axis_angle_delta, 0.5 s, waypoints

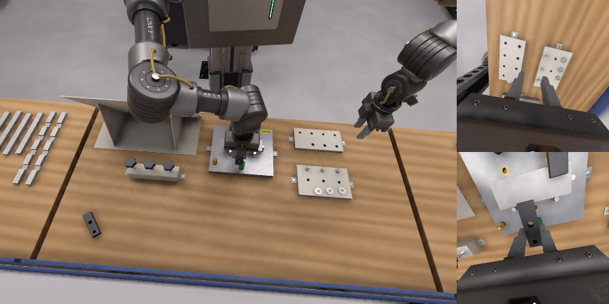R 423 -30 108, 0 0 -100, 19 98 0, 28. L 430 359 227, 0 0 -100, 98 -18 0, 34. Base. Camera 811 -139 857, -47 8 -88, 11 99 3

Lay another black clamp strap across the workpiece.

right position: -0.7 1.4 -0.5; rotation: 0.46 0.89 -0.02 0.6; gripper: 0.0
left position: 0.0 -0.1 0.0; rotation: -0.71 0.46 0.53 0.1
base: 0.0 0.0 0.0
